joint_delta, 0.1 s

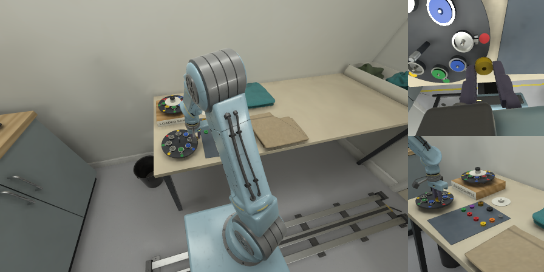R joints -24 29 -14 113 -1 45 -15, 506 108 83, 1 0 -100, 13 -99 0, 23. Torso joints 453. Camera 17 167 639, 65 -15 -74, -23 -97 0

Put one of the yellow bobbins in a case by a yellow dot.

R439509505481494512558477
